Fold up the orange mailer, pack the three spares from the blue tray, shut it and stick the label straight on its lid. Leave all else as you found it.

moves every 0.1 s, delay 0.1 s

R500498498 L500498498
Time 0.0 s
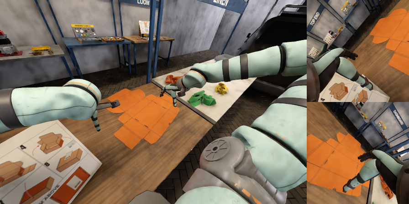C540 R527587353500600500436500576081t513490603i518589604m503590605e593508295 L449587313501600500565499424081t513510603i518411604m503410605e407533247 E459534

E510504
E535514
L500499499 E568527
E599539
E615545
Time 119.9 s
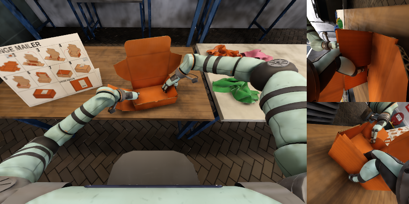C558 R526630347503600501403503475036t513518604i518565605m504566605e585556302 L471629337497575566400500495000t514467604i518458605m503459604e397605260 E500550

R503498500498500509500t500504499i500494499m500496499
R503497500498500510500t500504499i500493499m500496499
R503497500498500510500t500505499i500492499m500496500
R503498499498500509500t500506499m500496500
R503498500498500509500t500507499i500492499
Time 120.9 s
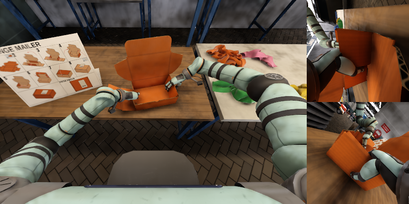C558 R527629347473596493407473476023t513524603i517559605m504560605e589566298 L471629337497575566400500495000t513467604i518458605m503459604e397605260 E500550

Rt501512496i500488497m500494498
Rt501514496i500488497
Rt501515496i499488497m500494498
Ri499487496m500494498
Rt501516495
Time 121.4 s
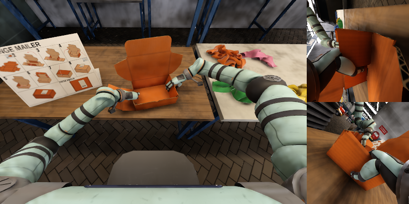C558 R527630347470595493408469477019t513526603i517557605m504558605e588567298 L471629337497575566400501495000t513467604i518458605m503459604e397605260 E500550

Rt501517494i500487496m500494498
hold
Rt502519493i500486495
Rt502519493i499485495m500494498
Rt502520493m500493498
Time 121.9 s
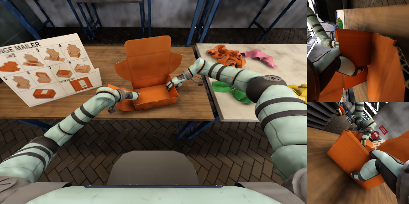C558 R527630348470595493408470477017t513527603i518556605m504556605e588567298 L471629337497575566400501495000t513467604i518458605m503459604e397605260 E500550

Rt502520492i499485494m500493497
Rt503521491i500485494
Rt502519493i500487496m500495498
R497498497501500495500t501508498i500495499m500498500
R495499494503501487500t500499500i500501500m500501500
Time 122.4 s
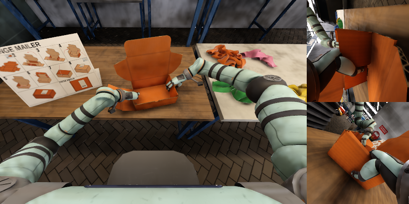C558 R527630347472596493407471477015t513528603i517555605m503555604e588567298 L471629337497575566400501495000t513467604i518458605m503459604e397605260 E500550

R495500493504502483500t500498500i500502500m500501500
R495500493504502483500t500499500i500502500m500502500
R495500495504502484500t500500499i500502500m500503500
R496500497503501485500t501498500i500504500m500505500
R497500498503500486500t501493500i500509500m500509500
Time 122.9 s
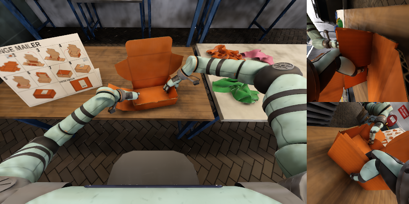C558 R526631345501600501402501479025t512521604i517559605m503559605e588558300 L471629337497575566400501495000t513467604i518458605m503459604e397605260 E500550

R497500498503500487500t501492500i500509500
R498499498502500491500t501492501i500508500m500504501
Rt501498501i501501500m500499500
R499499499i501496500m501500500
R500499499t500502500
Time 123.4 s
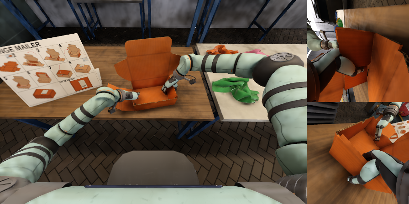C558 R526631345516599504404517479044t513511604i518568605m503567605e584552302 L471629337497575566400501495000t513467604i518458606m503459604e397605260 E500550

R501499499i500498500
R501498500t500513498i499494499m500496499
R501498500t502527494i499484497m500491498
Rt503537486i499475493m500486496
Rt503526489i500477493
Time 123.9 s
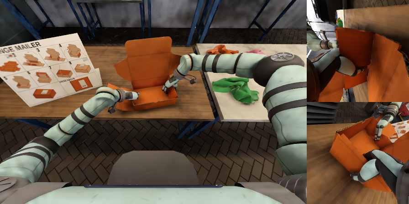C558 R527631346517599504404517479022t514526602i517560604m504561604e584552302 L471629337497575566400501495000t513467604i518458606m503459604e397605260 E500550

Rt502525489i500477492m500488498
Ri499478492
Rt502524489m500491498
R499498498499500503500t503526487i499480491m500492497
R500497499498500507500t504527486i502480491m500492497
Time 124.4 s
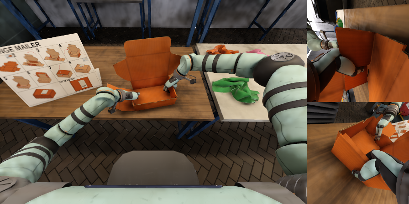C558 R527631345517598504404517479008t513531602i515551603m504552603e584552302 L471629337497575566400501495000t513467604i518458606m503459604e397605260 E500550

R502497500498500509500t505528486
R502497500499500509500i503480491m500492497
R502497499498500509500m501490497
R501497499498500510500t504526486i501478490m501490496
R502497500498500510500
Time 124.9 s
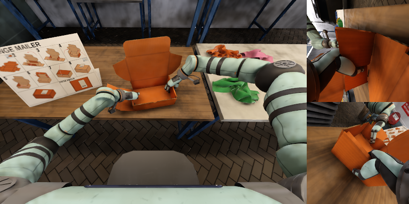C558 R527630345503600500402503479003t513534601i517550604m503551604e588556300 L471629337497575566400501495000t513467604i518458606m503459604e397605259 E500550

R502497500498500509500
R502498500498500509500t502524487m500489494
R503498499498500509500
R503497499499500509500
R503497500498500509500
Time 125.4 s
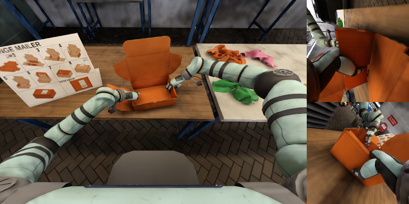C558 R528630346484599496404484479003t514535601i519550605m505550604e591562298 L471629337497575566400501495000t513467604i518458606m503459604e397606259 E500550

R502497500498500509500
R501497499499500508500
R501497498499500507500
R501496498498499507500t503527485i498482490m499492495
R501496498499499507500
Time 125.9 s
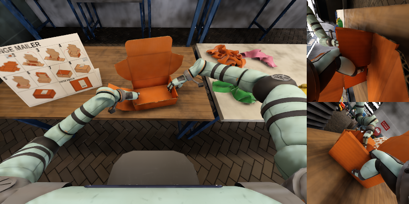C558 R529630346475597495405474480003t514532603i519547604m505548603e592565296 L471629337497575566400500495000t513467604i518458606m503459604e397605259 E500550

hold
hold
Rt503528486i501484492m500494497 Lt501471484i497525486m501509494
Rt502521491i501489495m500496498 Lt499487495i499511496m500504498
Rt501515495i501493497m500498499 Lt500501500i500499500m501500500
Rt500511496i501496498m500500499 Lt500501500m500499500
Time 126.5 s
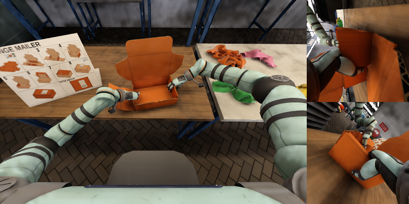C558 R529630346473596494406472480004t513531603i517547603m503547603e592566296 L471629337497575566400500495000t513468604i518458606m503459604e397606260 E500550

Rt500509498i501497499m500501500 Lt500501500i499498500m500498500
Rt499508498i500498499 Lt500501500i500498500m500497500
Rt499507499i500498500 Lt500503500i500495500m500495500
Rt499506498i500498500 Lt500509500i499487500m500489501
Ri500498500m501500500 Lt500516500i500484500m500485501
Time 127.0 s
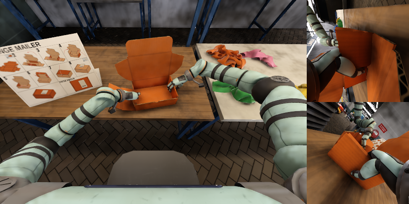C558 R529629346471595494407470480009t513528604i518550604m503550604e592567296 L471629337497575566400500495006t513472604i518453606m503454604e397606260 E500550

Ri500498499 Lt500522499i500482500m500482501
R500498499 Lt500519500i500482500m500481501
Lt500516500i500483500m500482500
Lt500507500
Rt500506498 Li500494499
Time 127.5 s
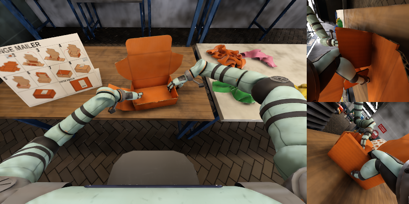C558 R528629346470595494407470479010t513528604i518551604m504551604e592567296 L471629337497575566400500495059t513498605i518426606m503427606e397605260 E500550

Lt500501500
Rm499500500
R500498499500500500500 L499499500
R500500498500501497500 L496482501500499500500
R500501497502501492500 L492461503498497499500e493486514
R500502495502501490500 L493457503494494497500
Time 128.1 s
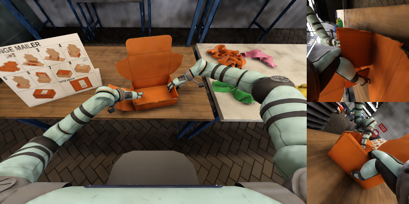C558 R529630346472596494406472480010t513528604i518551604m503551604e592566296 L470626337497575566400500495064t513499605i518422605m503423605e396604260 E500550

R499503495502502490500t500504499m501499499 L497464501490491495500
R500506497502501493500m501498499 L499468500488489493500
R500508498501500497500 L499470499488488492500
R500510498 L497471499488489491500
R500512498 L494471498489490490500
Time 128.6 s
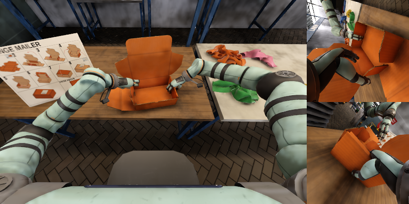C558 R529631345486599498403486481007t512531603i518550604m504550604e593562297 L468608338495586550403508477064t513499605i518422605m503423605e394595270 E500550

R500514499t501504499m500500501 L487472496490491488500
R500516499 L479473493490492487500e483489491
R500516498 L471474490491492486500
L466476489492493484500
R500513498 L463483486494494484500
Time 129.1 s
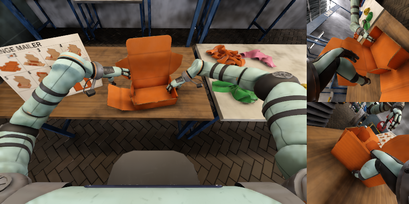C558 R529632346485599498403485482007t512531603i518549604m504550604e592564298 L459593334509594533412523458064t513499605i518422605m503423605e386588269 E500550

R500509498 L461493483495494484500e481506454
R500508498 L462511481496495485500e491519447
L465528480498495488500e500527444
L468538481500495491500e509529446
L471542483501496493500e516529451
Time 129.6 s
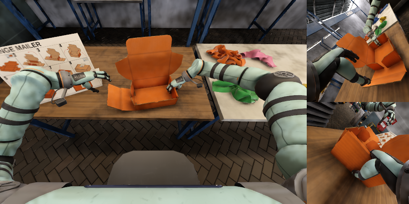C558 R529632346485599498403485481007t512531603i518549604m504550605e593563298 L440594324533590528427543447064t513499605i518422605m503423605e378594242 E500550

L474545488502497494500
L478547492503497495500
L495543498503497497500
L515536502
L520524503
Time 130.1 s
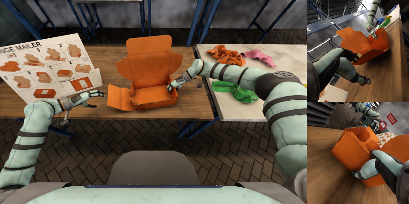C558 R529632346486599498403485482007t512530603i518549604m504550605e593563298 L429618319542584534436554445064t513499605i518422605m503423605e390608223 E500550

L513512502
L506505501
hold
hold
hold
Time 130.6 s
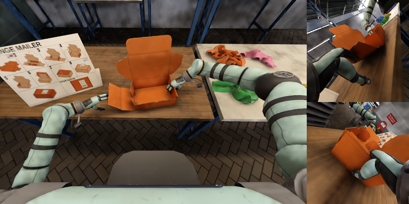C558 R529632346486599498403485482007t512531603i518550604m504550605e592563298 L435625320541585534436553445064t513499605i518422605m503423605e394612223 E500550

hold
hold
L499499500
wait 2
L512499505504502495500
L523499511509503490500
L527500513510504488500
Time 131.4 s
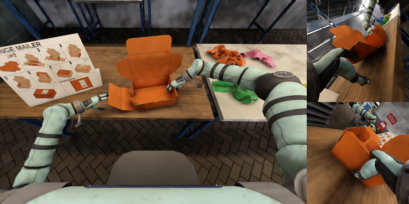C558 R529632346486599498403485482007t512531603i518550604m504550605e592563298 L436625321544583536437556447064t513499605i518422605m503423605e396614224 E500550

L528499512510504488500m501499500e532518511
L531492510509502488500
L535485509508500489500
Rt501505499 L538485508505500493500i501494500
L539488508503501497500i501496500
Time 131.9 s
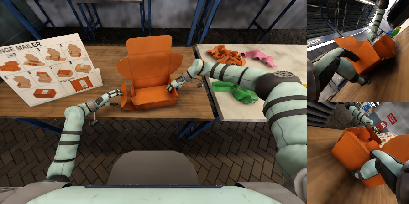C558 R529632346486599498403485482007t512530603i518549604m504550605e593563298 L453622327562563547450578461063t513499605i517425605m504422605e412622229 E500550

L539491512501503499500t500499500i501497500
Rm500499500 L538494515500506501500t501500501i501495500m499496500
L527496512496507506500t501502500i500495500
L516496507493507511500i500497500
L511496504492508514500i499502500m500499500e482488529
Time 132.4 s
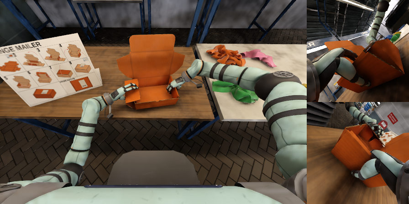C558 R529633345486599498403486481007t512530604i518549604m504550605e592563298 L471618333566562543449579466072t512503604i518417605m504419605e417623239 E500550

Rt501506498 L510497504492508514500i499504500
L507501504493508513500t501490501i499505501m500503500
L504505503493509513500
L503507502494509513500t499489501i500504501m500505500
L502508502495509512500i501504500m500505500
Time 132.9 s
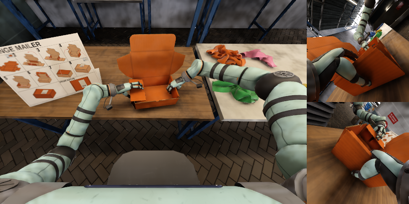C558 R529633345487599498403487481007t512530603i518549604m504549605e592563298 L475618334553581524426558466072t513503604i517419605m503418605e408615255 E500550

Rt501506499 L501507501496508511500i501505500m500505500
L501506501497506510500t498494500i500505500m500505500
L500507501497506509500t498494500m501505500
L500507500497506510500i500504500
L501507500497506511500
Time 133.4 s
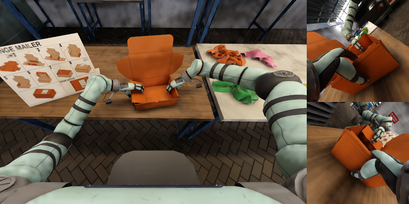C558 R529633345488599498403488481008t512528604i518549604m504549605e592563298 L475623335536593510411537474060t512495605i517423606m503423605e406608265 E500550

L501507500497506513500
L501507500496505515500t501498500m500501500
L501507500496503516500t502495500i500505500m500504500
R501505499499500502500 L500506500497502516500
Ri500499500 L499505500497501516500t501495500i500505500m500505501
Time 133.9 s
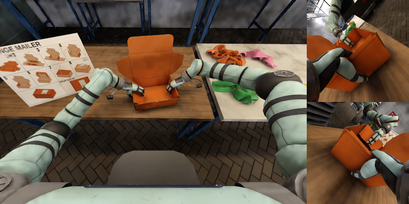C558 R529633345488599498403488481008t513529604i518549604m504549605e592562298 L475627334515599502403516481053t512491605i518426605m504425605e405601274 E500550

L499505500497500517500t500495499i500505500m500504500e508488517
L499505500497500517500t500495499i500506500m500505500
Rt501506498 L499504500498500512500t500493499i500507500m500505500
L498504500499500507500t500493499i500509499m500505499
L499504499i500511499
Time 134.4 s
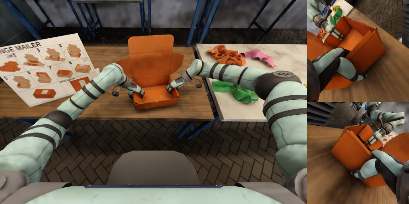C558 R529633345488599498403487482008t513529604i518549604m504549605e592563298 L473630334485599496403485482041t513484604i518428605m504433605e408595282 E500550

Lt501495499i500512499m500504499
L500501500500500503500t501495499i500513499m500504499
hold
Lt500495500i499513499m500505499
hold
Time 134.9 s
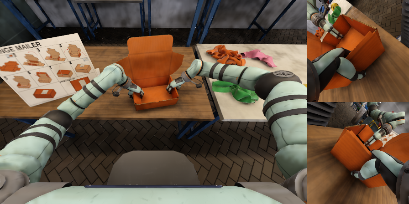C558 R529633345488599498402488481008t513528604i518548604m504549605e592563298 L472631334483599496403483482033t513478603i518431605m504435605e408595282 E500550

L500501500t500495500i499514499m500505499
Lt501494499i499515499m500505499
hold
Lt501494499i499516498m500506498
Lt500494499i500517498m500507498
Lt500493499i500518497
L499501500500500503500
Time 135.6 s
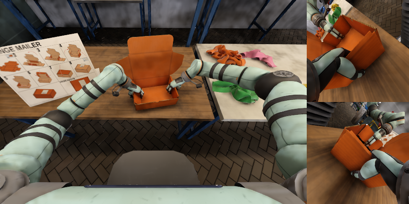C558 R529633345488599498402488482008t513528604i518548604m504549605e592563298 L473631334484599496403484482028t514474603i518432605m504436605e408595282 E500550

L498501499500500499500t501492498i499519497m500508498
L497500499501500495500
L496499499502500492500t501491497i499519496m500508497
L496499499502500491500t501490496i500519496
R501505498 L495499499502500491500t501489496i500519496m500508497
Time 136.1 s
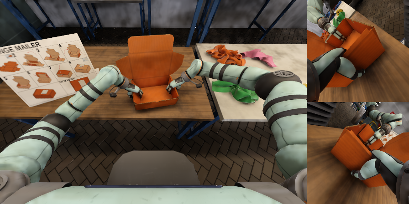C558 R528633345488599498403488481007t513529604i518548604m504549605e592562298 L472631334494600497402493482025t514473602i517434605m503438605e406597279 E500550

Ri500498500 L495498499503500491500t501488496i500519496
L495497499503500490500t501486496i499519496
Rt501507498 L494496499503500488500t501484495
Rm500499499 L494496499503500486500t502480493m500506498
L494495499503500485500t502479491m500507497
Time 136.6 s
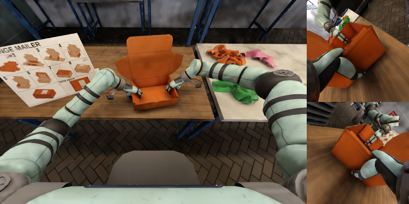C558 R528633345489599498402489481006t513530604i518548605m504550605e592562298 L472631333504600500402504482027t514475603i517435605m503437605e404600275 E500550

L494496499503500484500t502477491i500520495m500509496
L493495499504500484500
L494497499503500487500t503471487i500524492m501515496
L494497499502500489500t503469485i499524492
L495498499502500489500t503469485i499523492m501513497
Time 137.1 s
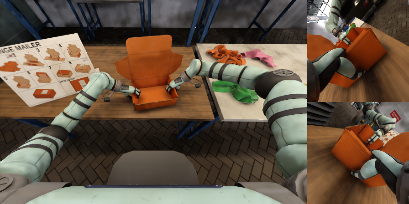C558 R528633345490599498402490481006t513530604i518548605m504549604e592562298 L471630334521598503404521482014t514471602i518444604m504444603e403604270 E500550

L498500499502500491500t504472486i499520492m500511497
L498498499502500493500t504471485
Lt504471484
Lt504470483
hold
L498498500501500496500
L499498500500500501500
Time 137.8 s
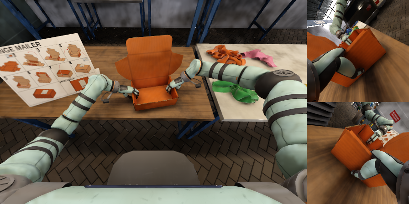C558 R528633345490599498402489481007t513530604i518548605m504549604e592562298 L471630333527596504405527482009t513470603i517448604m504448604e403605267 E500550

L500499500499500506500
L502499499499500509500e502495508
L503500499499500510500t504474485
L504502500498500512500t504472484i500520491m500511495
L504503500498500513500
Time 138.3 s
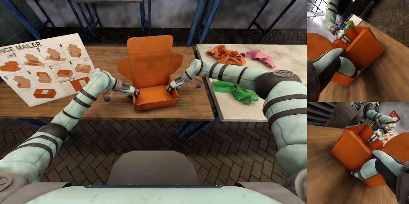C558 R529633345489599498402489481007t513529604i518548605m504549604e592562298 L470630334512599501402512482003t513465601i517449604m504449604e404602272 E500550

L504502500498499511500t504474485i500522490m501513495
L503500501499499509500
L502500501499500508500t505472483i501519491m501511496
L502500500498500507500
hold
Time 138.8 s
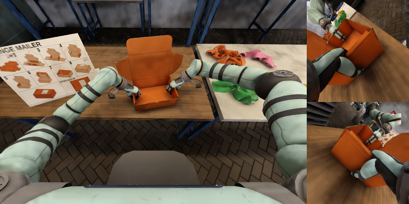C558 R529633345489599498402489481007t513529604i518548605m504549604e592562298 L471631334493600498402493481003t514467603i518451604m504451603e405598278 E500550

L500500499500500500500
hold
L499501500500500499500
L499501500500500498500
L499500499
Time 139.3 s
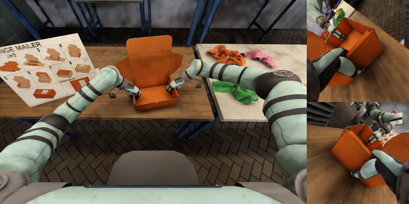C558 R529633345489599498402489481007t513529604i518548605m504549604e592562298 L471631333492600498402491481003t514467603i519451604m503451604e405597279 E500550

hold
L499501500500500500500
hold
hold
L497501500501500494500t504473485i498516493m501509496
L496501500502500489500t503480490i498511495m501507497
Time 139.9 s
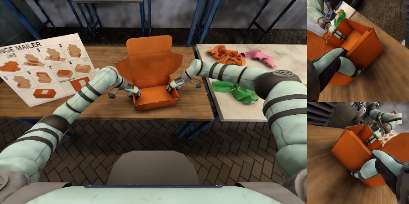C558 R529633345489599498402489481007t513529604i518548605m504549604e592562298 L471631334493600498402493481003t514467603i519451604m503451604e405597278 E500550

L495502500503500487500t501485494i497508497m500505498
L495503499503500487500t500489496i495507498m499504499
L497506500501500492500t500492497i498506498
L498509500t500494498i499506498m500505498
L498512500t500496499i499505498
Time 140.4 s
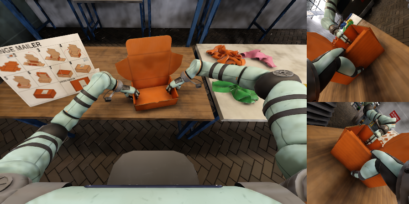C558 R529633345489599498402489481007t512528604i518548604m504549604e592562298 L470632334513599502403513481004t514466603i518449605m503449605e403602272 E500550

L498514501m500503499
L498516501t500496499i500504499
L498517500t500497499
L498517500
Lm501502499
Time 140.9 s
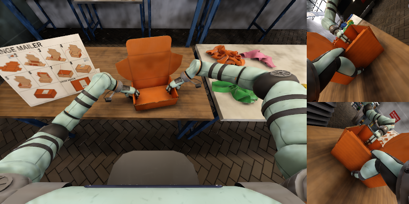C558 R528633346489599498402489481007t512528604i518548604m504549604e591563300 L470633335514599502403514481005t514467603i518449605m503449605e403603272 E500550

L498513500i499503499
L498510500
hold
L498510500t500497499
R503505500 L498509500500500500500
hold
R503504500t502510497i499498499m500499500 Lt500496499i500504499
R503499499t502511497i499497499 L499504499t500495498i500505498m500503499
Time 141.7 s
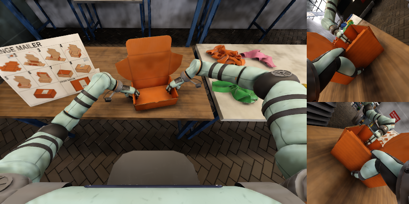C558 R528633346489599498402489481007t512528604i518548604m504549604e591563299 L470632334514599502403514482006t514467603i517448605m504448605e403603272 E500550

R503495499500499504500 L500499499501499500500m500504499
R503497501505500505500 L500502500506498501500t500495498i500506498e502508491
R502502502510501505500t502511497i500497499m500499500 L499505501511498502500
R502506501512501505500t500511497 L499508501512498502500i500505499
R502509501511501505500m500498500 L499512501512499502500
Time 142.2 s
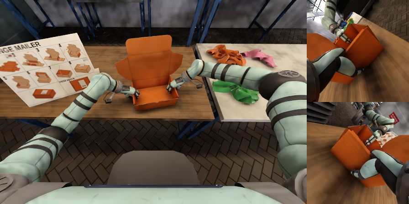C558 R529632346487599505403488481006t515529604i517547604m504548604e595562296 L470632334512599510403514480006t515467603i518449605m504448605e403604268 E500550

R502511501507501504500t497511497 L499514501508499502500
R502512501503500502500t498511497 L499516500504500503500
R502512500503499498500t498511496 L499516500502500507500
R501511500504499494500 L500516500501500511500
R501510501504499492500 L500514501501500513500
